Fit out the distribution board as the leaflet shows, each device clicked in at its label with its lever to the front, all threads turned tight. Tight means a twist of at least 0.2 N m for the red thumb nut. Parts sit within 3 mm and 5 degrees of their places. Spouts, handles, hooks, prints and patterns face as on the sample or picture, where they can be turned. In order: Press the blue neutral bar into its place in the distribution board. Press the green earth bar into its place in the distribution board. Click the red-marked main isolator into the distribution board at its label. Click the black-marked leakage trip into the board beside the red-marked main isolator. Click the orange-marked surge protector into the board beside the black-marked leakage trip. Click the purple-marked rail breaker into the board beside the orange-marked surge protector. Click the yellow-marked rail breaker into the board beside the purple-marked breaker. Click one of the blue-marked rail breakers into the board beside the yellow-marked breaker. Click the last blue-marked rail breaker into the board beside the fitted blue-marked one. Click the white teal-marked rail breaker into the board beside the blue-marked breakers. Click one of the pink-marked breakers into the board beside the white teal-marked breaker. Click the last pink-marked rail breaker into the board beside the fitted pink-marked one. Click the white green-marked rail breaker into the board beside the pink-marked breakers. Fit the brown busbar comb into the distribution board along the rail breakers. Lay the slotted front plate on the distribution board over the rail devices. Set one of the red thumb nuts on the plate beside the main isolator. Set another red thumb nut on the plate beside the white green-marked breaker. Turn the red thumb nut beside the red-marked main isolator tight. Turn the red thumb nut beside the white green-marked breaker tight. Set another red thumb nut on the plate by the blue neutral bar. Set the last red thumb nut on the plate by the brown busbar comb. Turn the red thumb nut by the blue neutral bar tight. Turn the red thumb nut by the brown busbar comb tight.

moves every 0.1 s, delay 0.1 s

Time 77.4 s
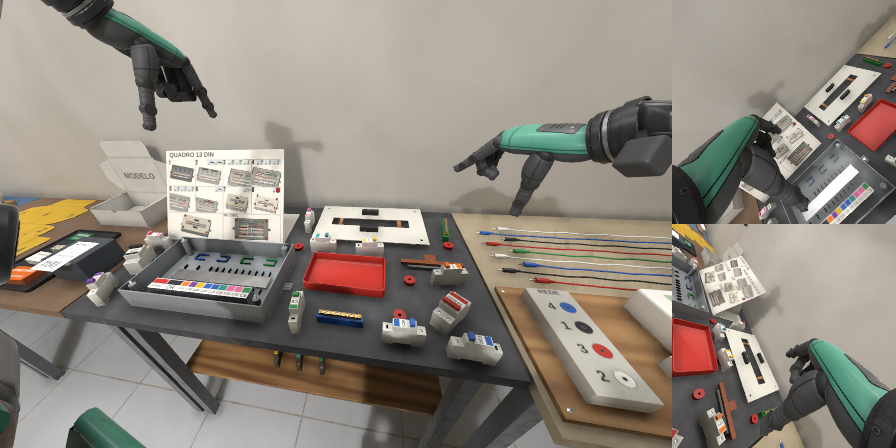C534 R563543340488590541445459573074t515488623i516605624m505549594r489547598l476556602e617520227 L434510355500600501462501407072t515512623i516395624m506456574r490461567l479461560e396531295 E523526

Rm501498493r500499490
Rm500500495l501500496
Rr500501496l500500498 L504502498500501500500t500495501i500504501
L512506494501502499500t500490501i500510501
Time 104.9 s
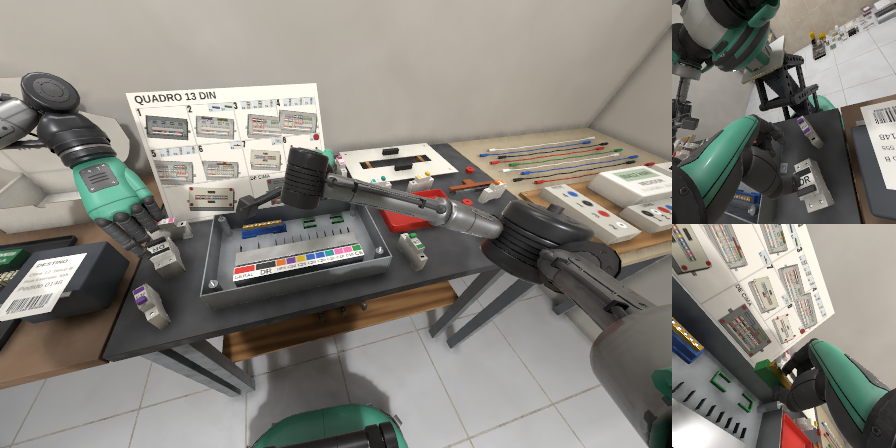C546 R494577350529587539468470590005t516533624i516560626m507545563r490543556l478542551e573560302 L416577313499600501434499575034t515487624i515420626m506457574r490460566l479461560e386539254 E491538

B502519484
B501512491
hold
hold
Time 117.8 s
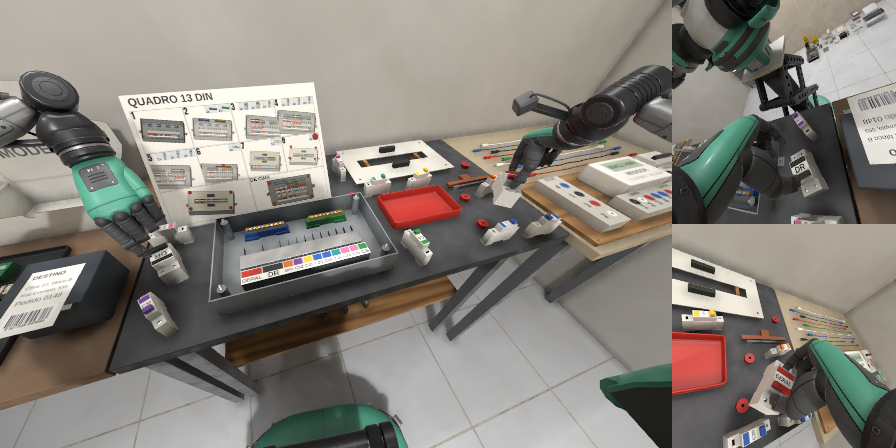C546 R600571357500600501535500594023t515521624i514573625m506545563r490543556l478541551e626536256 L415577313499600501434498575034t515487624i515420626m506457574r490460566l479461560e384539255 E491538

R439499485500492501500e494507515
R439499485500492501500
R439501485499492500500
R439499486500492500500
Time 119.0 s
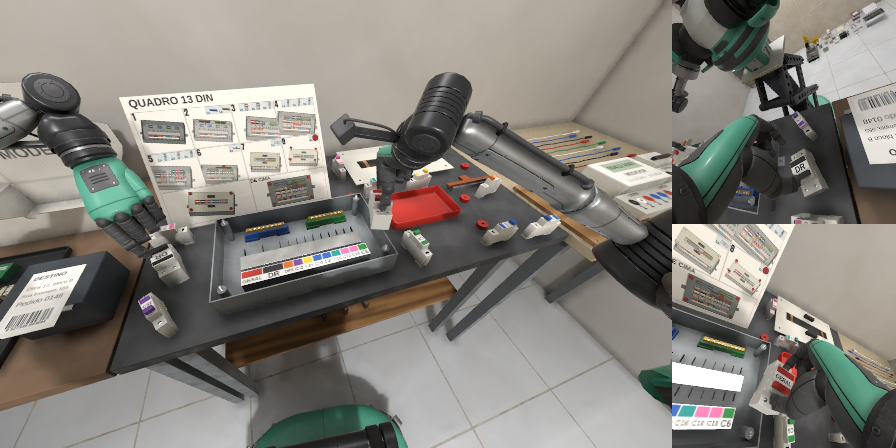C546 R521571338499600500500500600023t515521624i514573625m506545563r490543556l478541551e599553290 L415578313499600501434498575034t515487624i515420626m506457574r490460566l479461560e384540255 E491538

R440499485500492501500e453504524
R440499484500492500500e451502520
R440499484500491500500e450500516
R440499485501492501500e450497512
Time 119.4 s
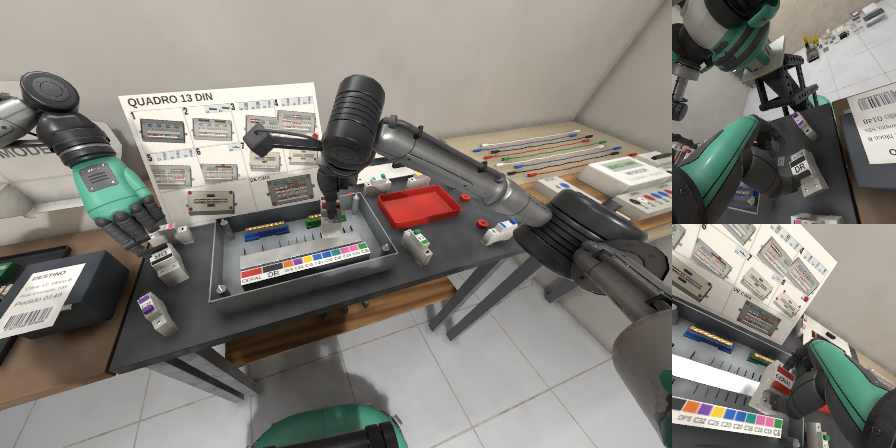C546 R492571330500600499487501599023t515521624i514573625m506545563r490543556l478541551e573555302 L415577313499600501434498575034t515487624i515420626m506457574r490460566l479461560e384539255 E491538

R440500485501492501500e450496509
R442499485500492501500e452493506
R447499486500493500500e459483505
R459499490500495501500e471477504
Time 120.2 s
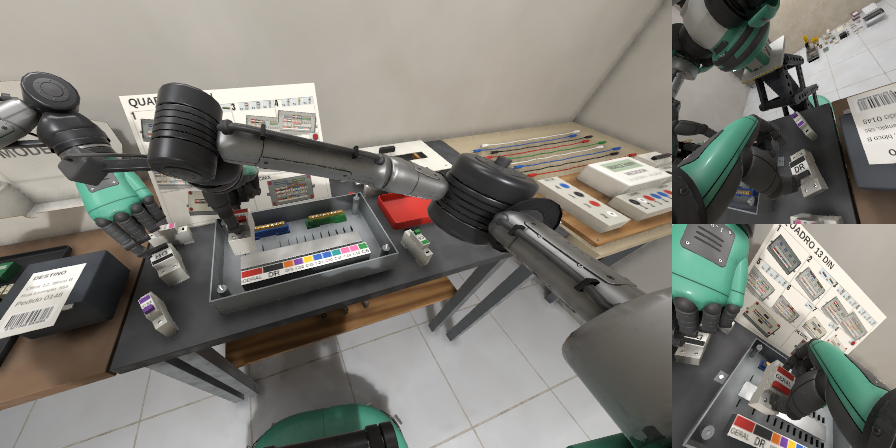C546 R457571321500600500471500596023t515521624i514573625m506545563r490543556l478541551e547545306 L416577313499600501434498575034t515487624i515420626m506457574r490460566l479461560e384539255 E491538

hold
hold
R501510499500499500500
R501522498500499499500
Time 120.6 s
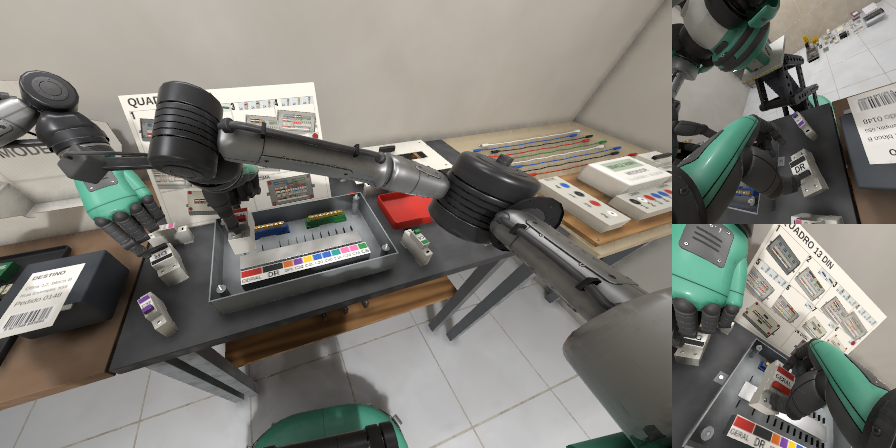C546 R457571321499600499471500596023t515521624i514573625m506545563r490543556l478541551e548545306 L415577313499600501434498575034t515487624i515420626m506457574r490460566l479461560e384539255 E491538

R501531499t500521495l500501500
R500533500
R500528499
R500520499
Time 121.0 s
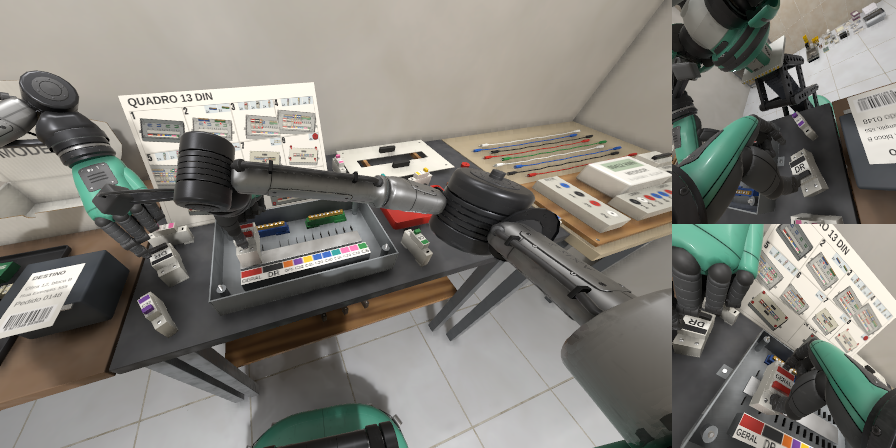C546 R457583321500600499470501595023t514521624i514573625m506545563r490543556l478542551e549551305 L415577313499600501434498575034t515487624i515420626m506457574r490460566l479461560e384539255 E491538

R500513500
R501511500e502502499
R501510499e502501499
R501511500 L500501500
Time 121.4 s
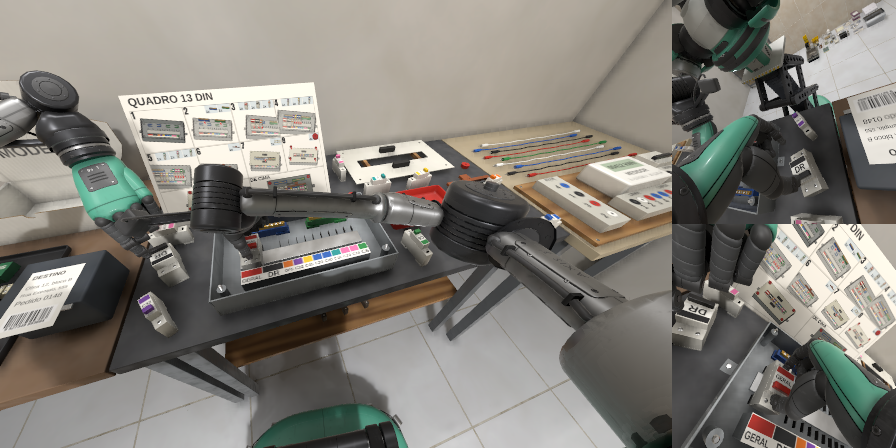C546 R457590321500600499470500595023t514521624i514573625m506545563r490543556l478542551e550554304 L415577313499600501434498575034t515487624i515420626m506457574r490460566l479461560e384539255 E491538

R501515500 L500509503500501500500
R501518500t503521495 L499518507e502499504
R501518501 L499524509499501500500e503499505
L499525509
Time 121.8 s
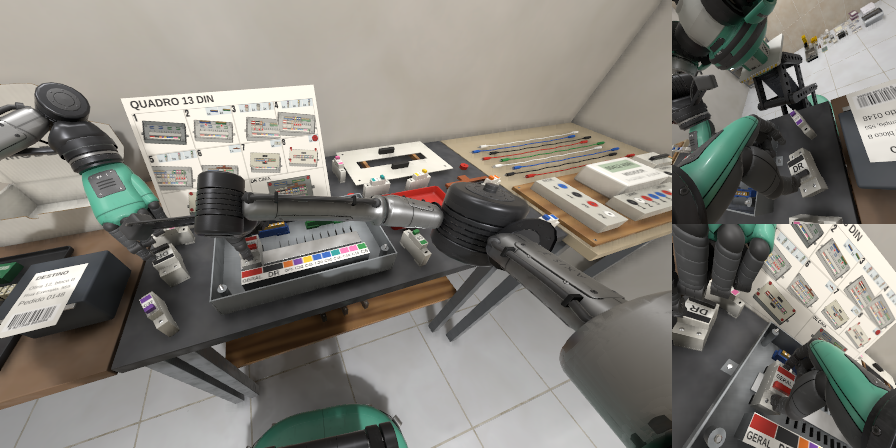C546 R456591321499600500470499595023t514521624i514573625m506545563r490543556l478542551e550555305 L415582315499600501434498575034t515487624i515420626m506457574r490460566l479461560e384540257 E491538

R501512500 L499524506500501500500
R501506500 L498519503t500497500i500503500
R501500500 L498510502t500491500i500508500
R501495500 Lt500488500i500512500
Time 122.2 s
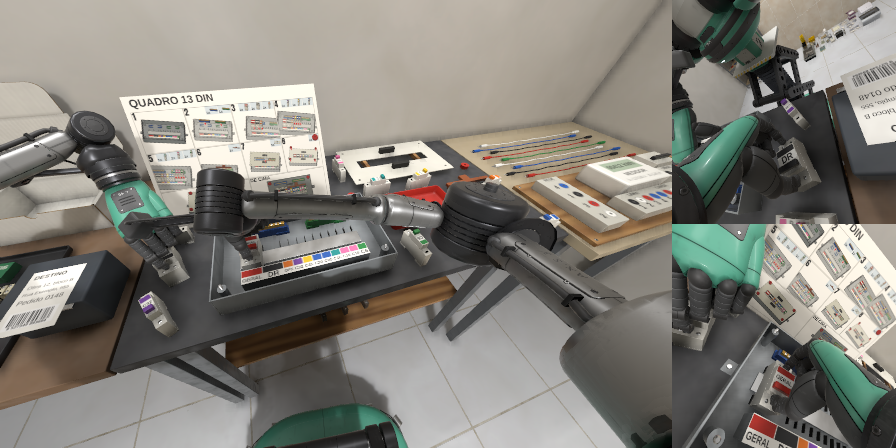C546 R457591321499600500470500595023t514520624i514572625m506545563r490543556l478542551e550554304 L415591316499600501435499576032t515486624i515421626m506457574r490460566l479461560e386542258 E491538

R501494500 Lt500496500i500505500
Lt500496499i500506499m500500499r500500499l500500499
L501500499t501488497i502514497m500500497r500500497l500500497
Lt501479495i502520495l501500497
Li502519495m500500497r500500497
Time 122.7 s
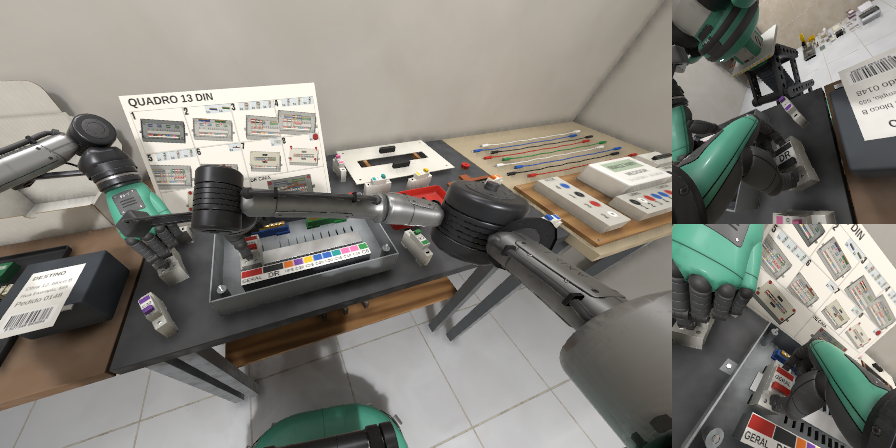C546 R457590320500600499470501595023t515520624i515572625m506545563r490543556l478542551e550554304 L415592316499600501435499576023t515480624i516427625m506456572r490460563l479461557e386542257 E491538

Lt502477494i502521494m500500497r500500497l501499498
Rt501517496i502484496 L500497499t502478495m500500497l501500498
Rt500506499i501495499 L501489499m500500497r500500497l500500498
Rt500499500i500501500 L502477500500498500500m500500497r500500497l500500498
Rt500499500i500501500 L506462501500492500500
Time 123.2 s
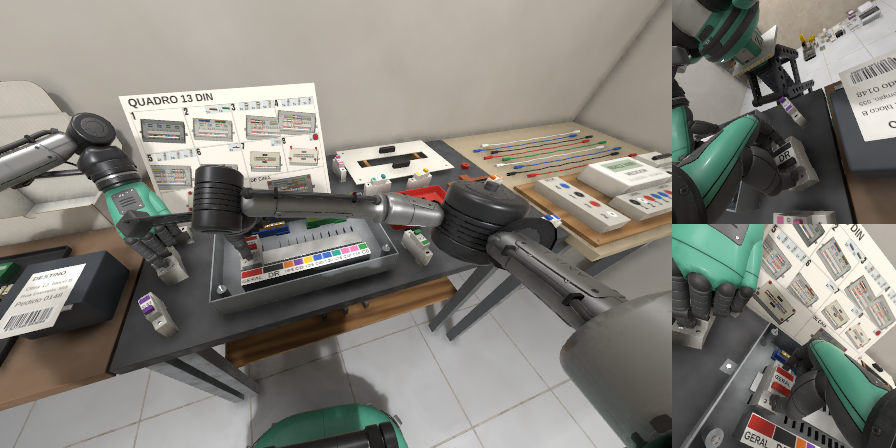C546 R457590321500600499470501595024t515520624i515572625m506545563r490543556l478542551e550554304 L415590316499600501435499576023t515480624i515427625m506456568r490460561l479461555e386542257 E491538

R501496499t500499500i500502500 L511452501500484500500m500500497r500499498l500499498
R502490500t500498500i500502500 L519457502500472500500e493486490
R506482501499501500500i500503500 L525469504500460500500e489489483
R520480507499505500500t500495500i500506500m500499505r500499502l500500502 L530482505500453500500m500499498r500499499l500499499e487496477
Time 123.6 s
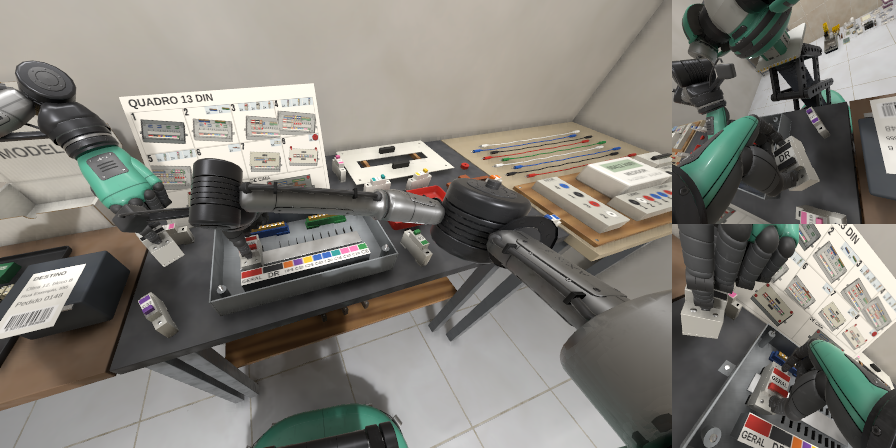C546 R457587321500600500470500595027t515517624i515575625m506545563r490543556l478542551e550553304 L420573317499600501419498558023t515480624i515427625m506456565r490460558l479460553e384537255 E491538

R535483514500509500500m500500506r500498506l501498505 L533493505500450500500e486498472
R547490519500511500500m500500507r500498505l501496505 L534497505501448500500
R555497522500513499500m500500506r500497505l500499504e542498498 L534499505501448500500r499499499l500499499
R556500522500514499500m500499505r500498503l500500502e542498495 L533500505501450499500
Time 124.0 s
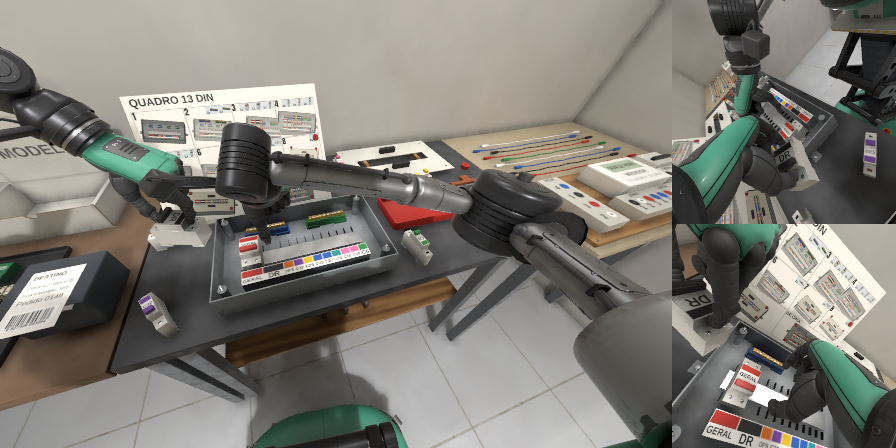C546 R470580326499600499481501598034t515513624i515580625m506544569r490541560l479540555e560551305 L433568319497600500401497490023t515480624i515427625m506455563r490459557l478459552e379535245 E491538

R553500522500513500500r500499503l500500502e540499492 L531500505501452499500
R551500521500513500500m500500502l501499503e538499490 L530499505502454500500
R551500520500513499500r500500502 L530500504502455500500
R551500520499512499500r500501502 L531499505502454500500
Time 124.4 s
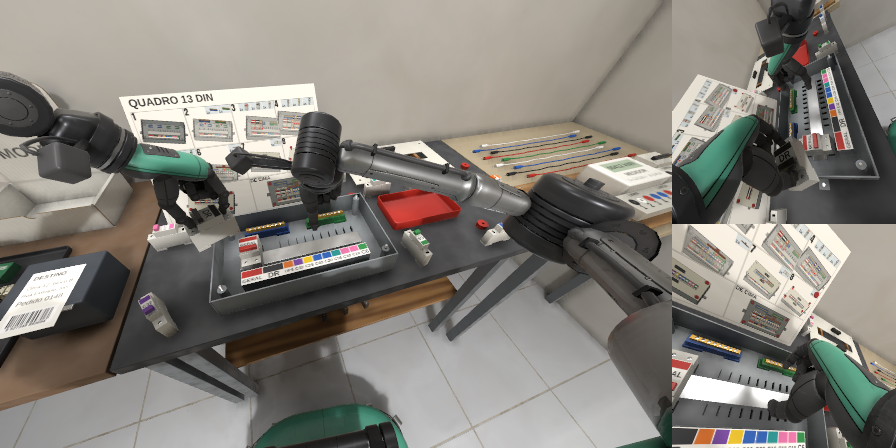C546 R494580336499600500501500600034t515513624i515581625m506543574r490539564l478539558e578550302 L446568321498600499432498427023t515480624i515427625m506455563r490458556l478458551e377533241 E491538

R551500521499512500500 L531499505501453500500
R553500522500513500500 L530499505501454501500
R556500523501514499500e530494484 L528499505501457501500e533489550
R557500524500514499500e528492483 L524501504501464501500e534490544
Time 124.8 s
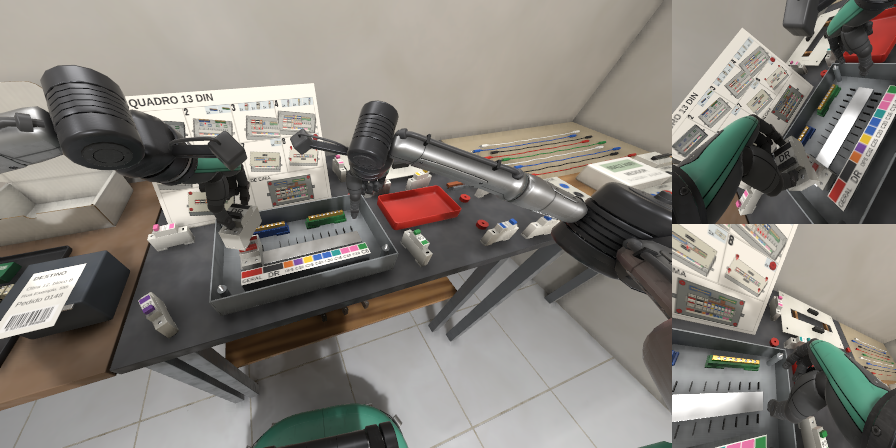C546 R516580345499600499519501598035t515513624i515581625m506544574r490540566l479539559e592550296 L459568323499600500492500400023t515480624i515427625m506455563r490458556l478458551e384530256 E491538

R557499524500514500500e525493483 L516504503501476501500e526495529
R557499523500514500500e523494483 L508506501500487501500
R557500522500515499500
R557499523501515499500
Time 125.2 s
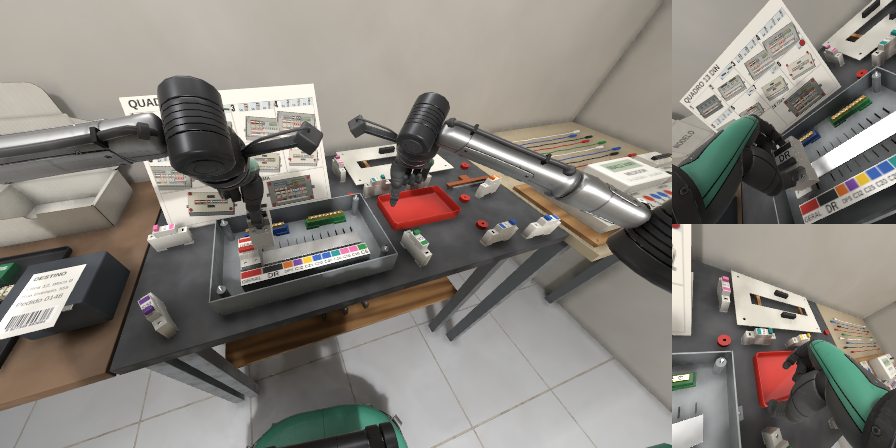C546 R540581356499600499539502592035t515513624i515581625m506544574r490540566l479539559e603547288 L466570325499600500530501405023t515480624i515427625m506455563r490458556l478458551e395528269 E491538

R557499523501514499500
R557499523500514500500
R557499523500514500500
R558500523501514499500e505493496 L500500500
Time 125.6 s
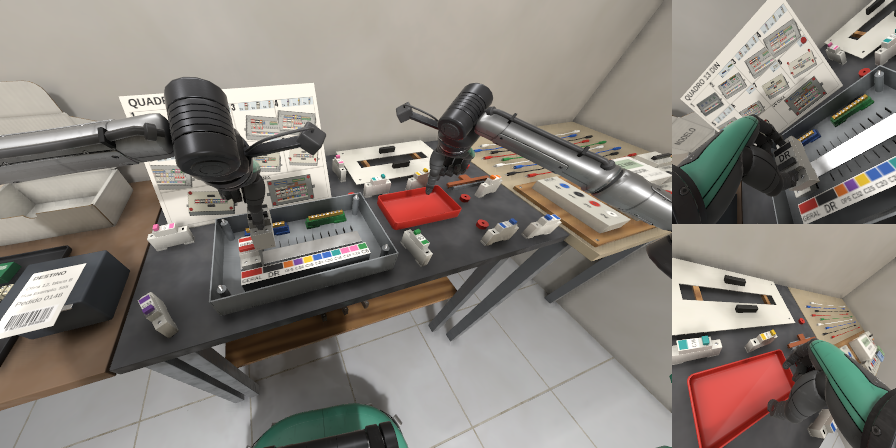C546 R565580366499600499558501581035t515513624i515581625m506544574r490540566l479539559e609545283 L466570324498600500531501405023t515480624i515427625m506455563r490458556l478458551e395528269 E491538

R558500523501514499500
R557499523501515500500
R556500523500515500500
R555499523500514499500
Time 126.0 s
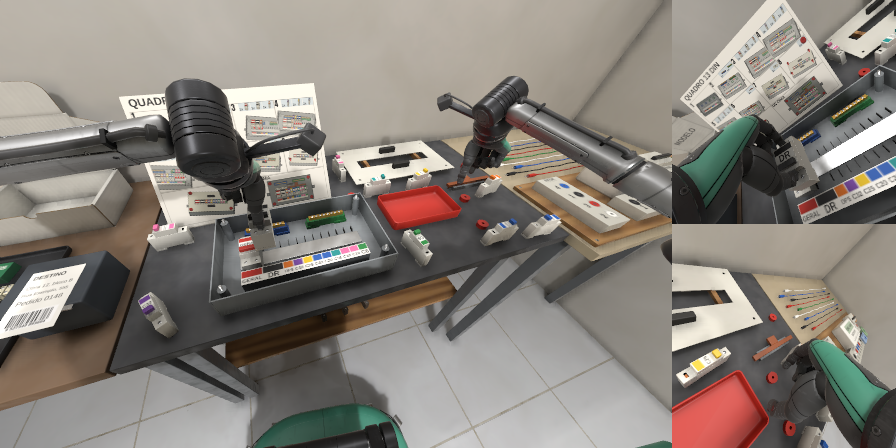C546 R593581378499600499576502565035t515513624i515581625m506544574r490540566l479539559e608543284 L466570325498600500531501405023t515480624i515427625m506455563r490458556l478458551e395528269 E491538

R554499523501513499500
R547500520501512499500
R533500514501509499500
R519499509501505499500
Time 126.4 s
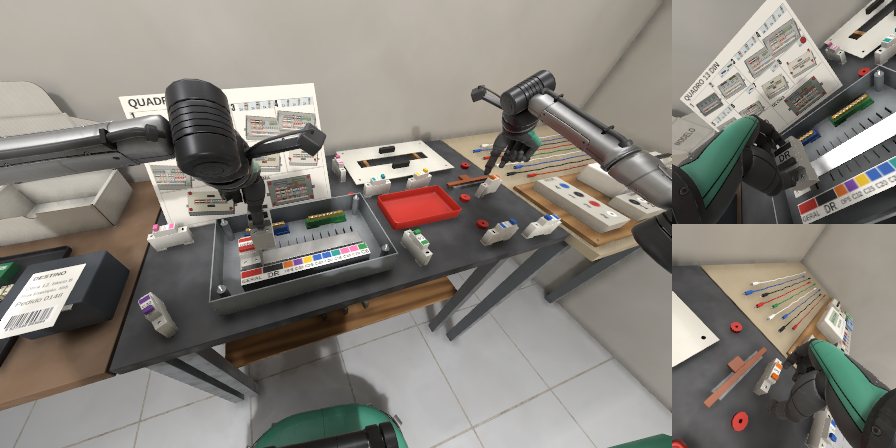C546 R613581386499600499586502551035t515513624i515581625m506544574r490540566l479539559e604543288 L466570324498600500531501405023t515480624i515427625m506455563r490458556l478458551e395528269 E491538

R508499504
hold
hold
hold
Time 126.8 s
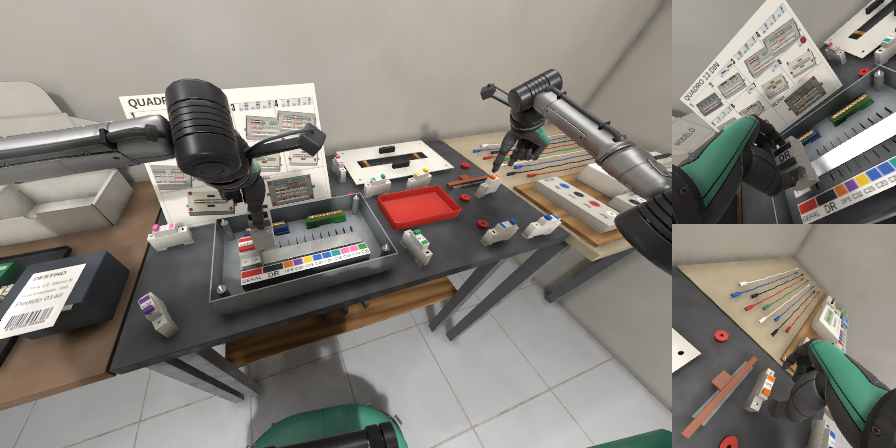C546 R618581388499600499588501547035t515513624i515581625m506544574r490540566l479539559e601542291 L466570325498600500531501405023t515480624i515427625m506455563r490458556l478458551e395528269 E491538

hold
hold
L501508500500500499500
L502517501501500498500
L502527501
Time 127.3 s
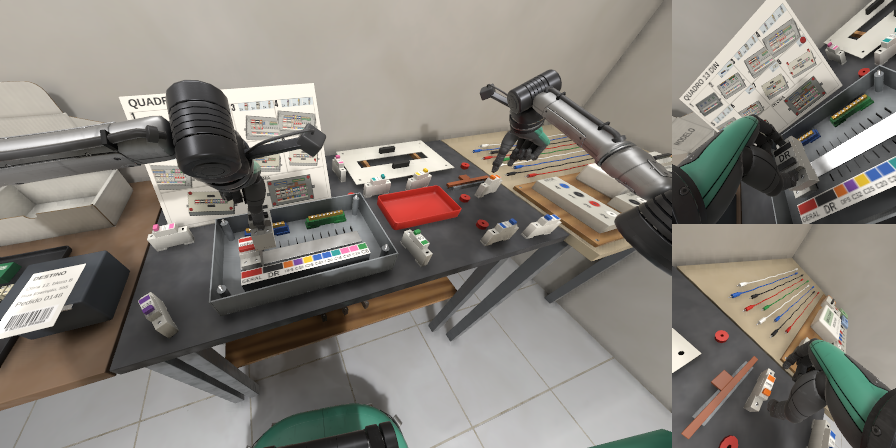C546 R618581388500600500588501547035t515513624i515581625m506544574r490540566l479539559e601542291 L466572325499600500531501405023t515480624i515427625m506455563r490458556l478458551e395529269 E491538

L501531501500500499500
L500529499
L500522499e500507500
L500515499
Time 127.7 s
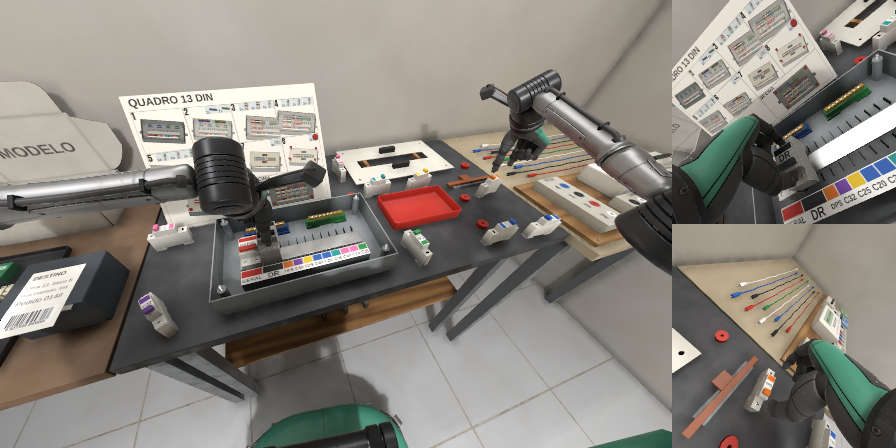C546 R618581388500600500588501547035t515513624i515581625m506544574r490540566l479539559e601542291 L467584325500600500531500405023t515480624i515427625m506455563r490458556l478458551e395535269 E491538

L500510500
R500499500 L500509500
L500509500
L500508499
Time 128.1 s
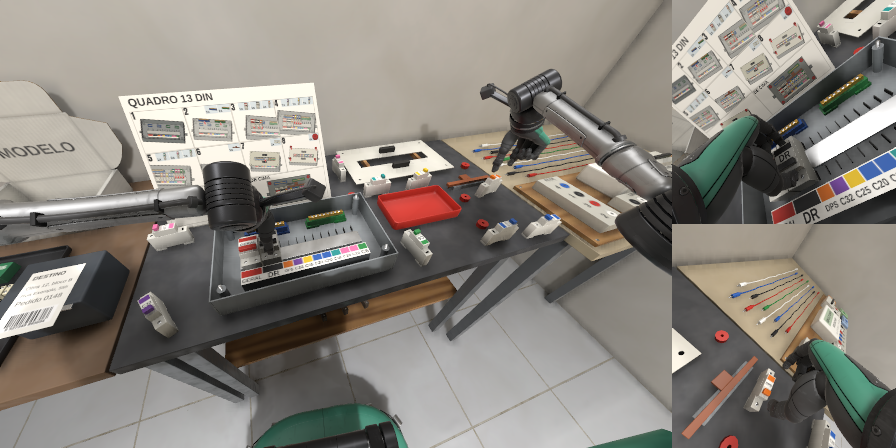C546 R618581388500600500588501547035t515513624i515581625m506544574r490540566l479539559e601542291 L467590325500600500531500405023t515480624i515428625m506455563r490458556l478458551e395536269 E491538

R500501500 L500512499
R499508502 L500515499
R498515503500501500500 L499518499
R498520504e499503499 L499518500
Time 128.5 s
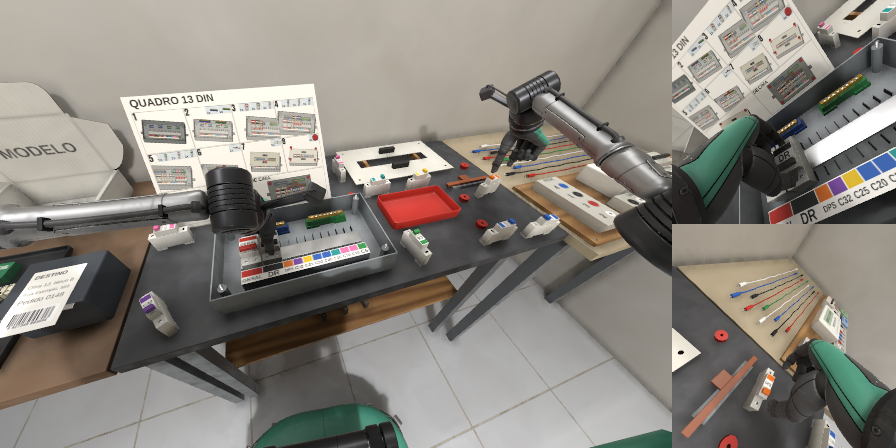C546 R618582389499600500588501547035t515513624i515581625m506544574r490540566l479539559e601543292 L467590326501600502531501405023t514479624i515427625m506455563r490458556l478458551e395537270 E491538

R499521504 L499517500
R499519503 L499512500
R499516502500500500500t500503500i500497500 L499506499
R500509502t500508500i500492500 L500500499
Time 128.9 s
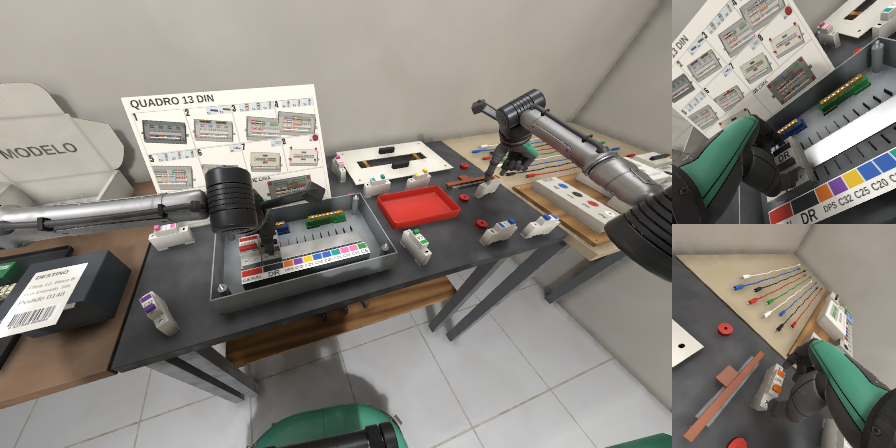C546 R617590389499600500589501546035t515513624i515581625m506544574r490540566l479539559e600545292 L467590326501600501531501405023t514480624i514428625m506455563r490458556l478458551e395537270 E491538

Rt500512500i500488500 L500495499
Rt500511500i500489500 L500494499
Rt501503499i501495499
Rt501510497i502488497m500500497r500500498l500501498
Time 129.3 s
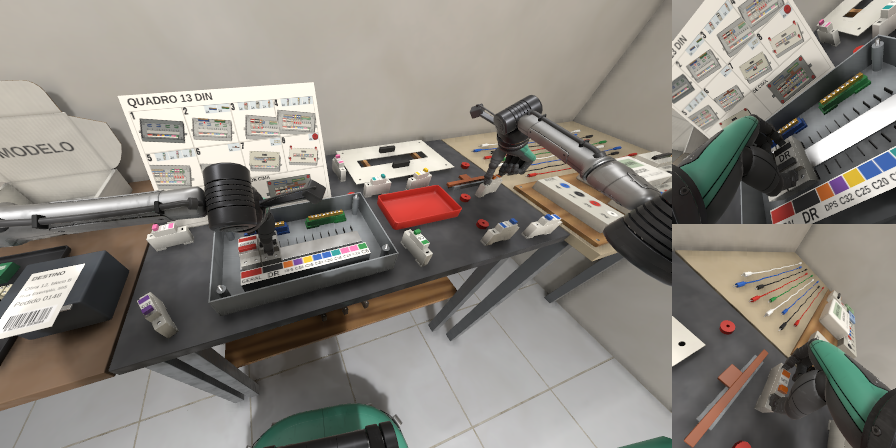C547 R618592389500600500589500546024t514520625i514574626m506544574r490540566l479539559e601545290 L467590325500600500531500405023t515479624i515427625m506455563r490458556l478458551e395537269 E491538

Rt502519495i503480494r500500497l501500497
Rt502521495m500500497l501500497
Rt502523495i503479495m500500497r500500497l501500497
Rm500500497r500500497
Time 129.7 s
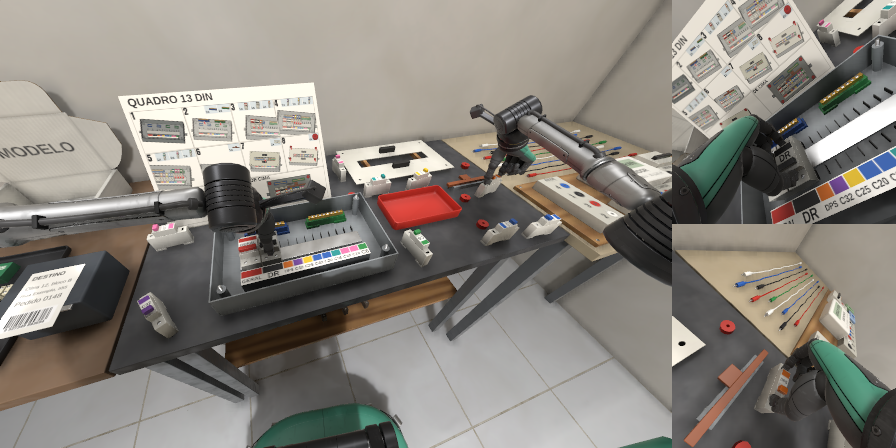C546 R618592389499600500589500546023t515520624i515572625m506544571r490540563l479539557e601545290 L467590325500600500531500405023t515479624i515427625m506455563r490458556l478458551e395537269 E491538

Rm500500497l500500498
Rt502522495m500500497r500500497l500500498
hold
R500499499m500500497r500501497l500501498
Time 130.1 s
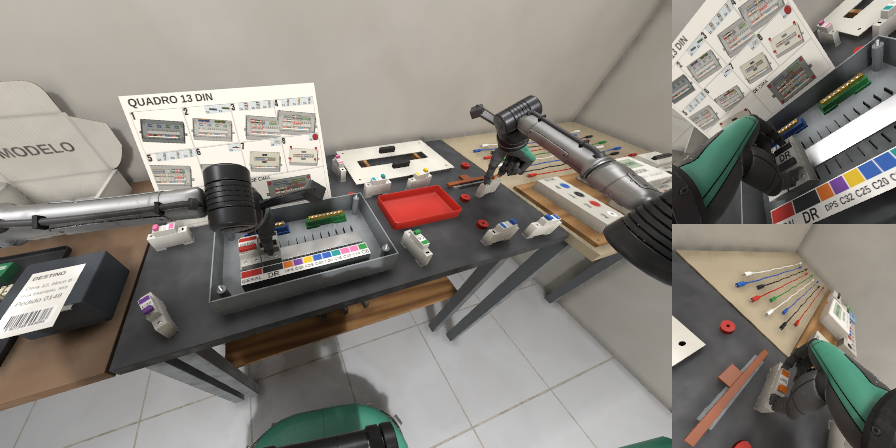C546 R618592389500600500589500546023t515520624i516572625m506544567r491540560l479540554e601545290 L467590325500600500531500405023t515479624i515427625m506455563r490458556l478458551e395537269 E491538

hold
Rm500500497l500501498
Rm500501498r499501499
R500493498 L500496500t500489498i501511498
R499483498 Lt500499500i500500501
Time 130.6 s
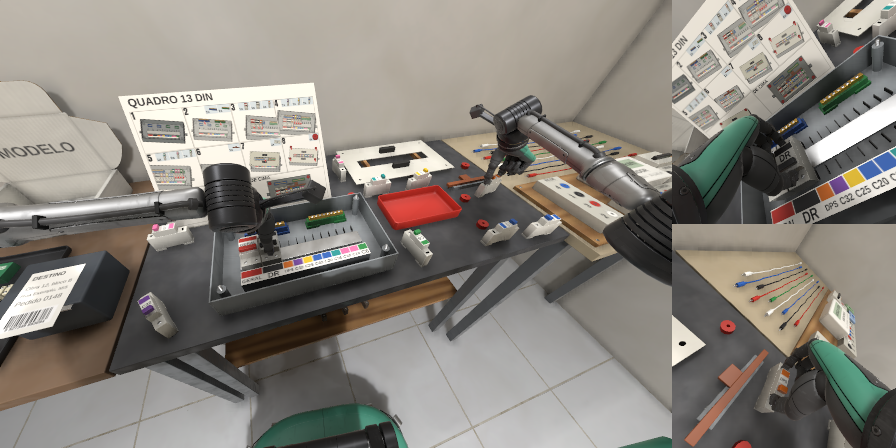C546 R618592389500600500589500546023t515520624i516572625m506544563r490541557l479541552e601545290 L467590325500600500531500405023t515480624i515427625m506455563r490458556l478458551e395537269 E491538

R494469496500498500500r500501499l500501499 Lt500501500i500499500
R485456493500496500500 L500497499t500501500i500498500
R472457488500493500500 L499494499t500501499i500498499e500494500
R458467482500489500500 L497484499t500502500i500497500e499490499
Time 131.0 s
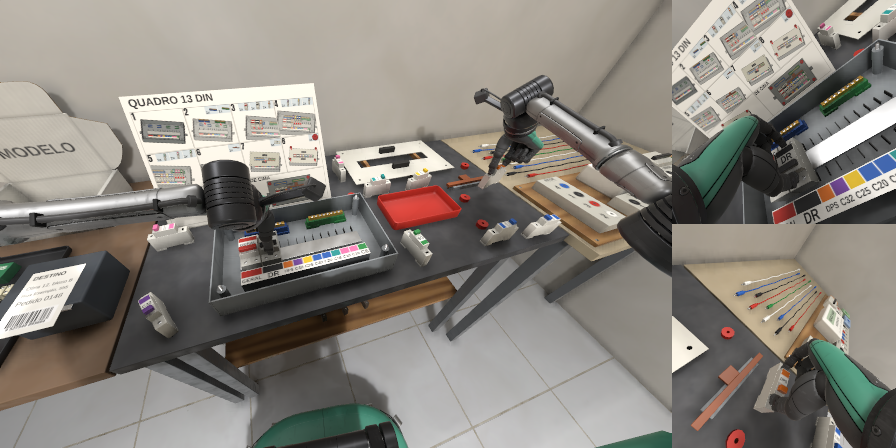C546 R614580387500600500587500549023t515520624i516572625m506545563r490542556l478542551e602542290 L467588325500600501531501405027t515482625i515426625m506455563r490458556l478458551e395537269 E491538

R448481478500485500500 L487476501500501500500t500505500i500495500m500500502r500500501l500501501e490489490
R444492476499484501500 L472473503500502500500i500495500m500501506r500500502l500500503e481489479
R442498475499484501500 L456475505500504500500m500500506r500501506l500501504e474490467
R440500475499484501500 L445481506500505500500m500500506r500501504l501502506
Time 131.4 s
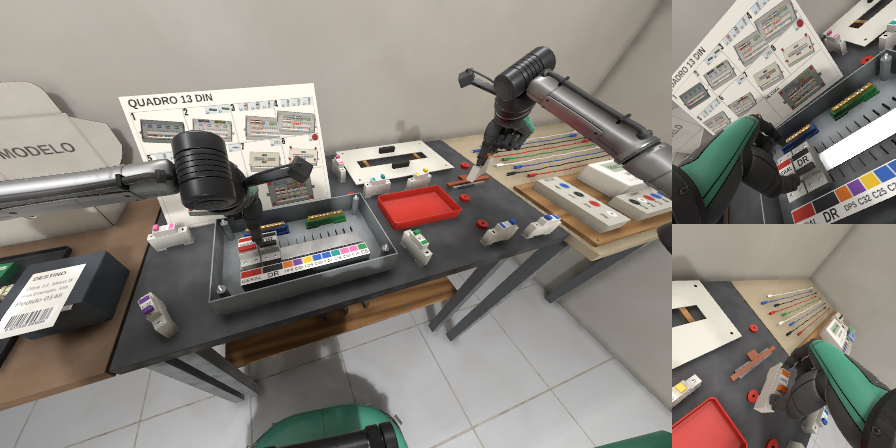C546 R594571379500600501576500565023t515520624i516572625m506545563r490542556l478542551e608541284 L461579326500600501530501405032t515486624i515421625m506456565r490458557l478458552e390532265 E491538

R440500475499484501500 L440485507500505500500m500500505l501502503
R441500475499484501500e499501501 L439487507500505500500m500501505r500500502l500501502
R442500475499484500500e496501504 L440488507500505500500r500500502l500500502
R442500475500484500500e493502507 L442488507500505500500
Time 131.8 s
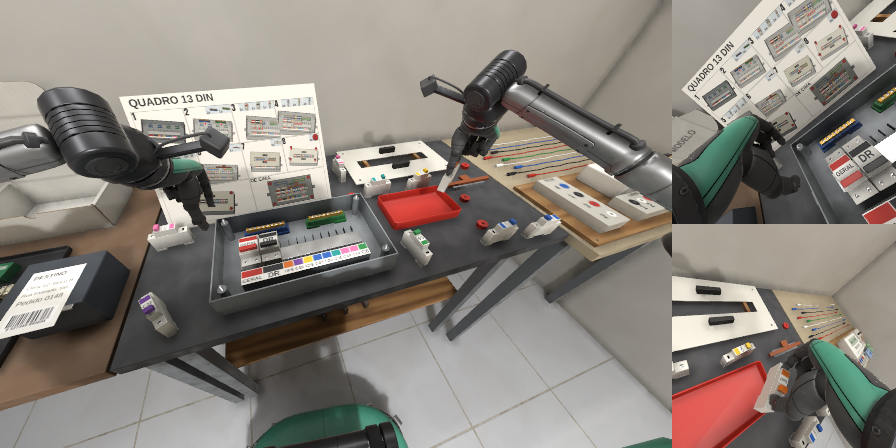C546 R567571367500600500557500582023t515520624i516572625m506545563r490542556l478542551e609542284 L433572329500600501521501402034t515487624i515420625m506457573r490459562l478460557e378531242 E491538

R441500475500484501500e490503510 L451489506500504501500r500500502
R441500475499483501500t503521495r500501500e487504512 L465492504500503501500r500500502
R442500475499483501500e483504514 L480495503501502500500r500500502
R443500476499484501500e480503516 Ll501501501
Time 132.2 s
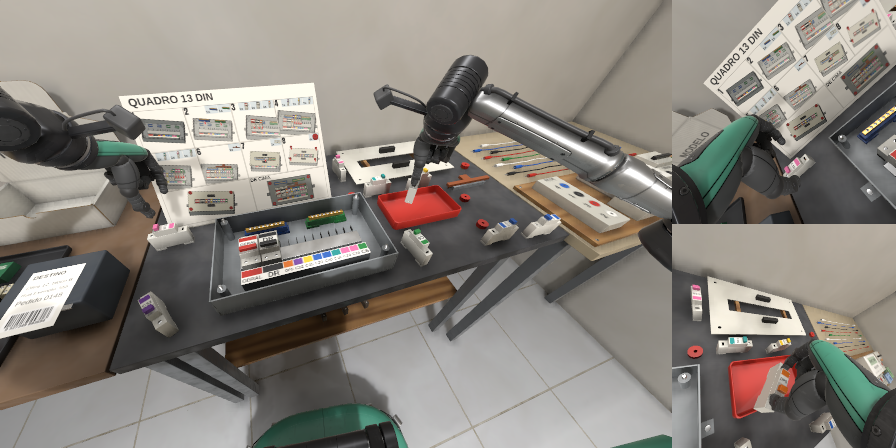C546 R545571357500600500538500593023t515520624i516572625m506545563r490542556l478542551e605543287 L416568331500600500516500401034t515487624i515420625m506457574r490459564l478460559e375531235 E491538

R443500475499484500500e477504518 L498500500
R442499476500484500500e472504519
R442499476500484501500e471503518 L500499500
R443499475500485501500e469502517
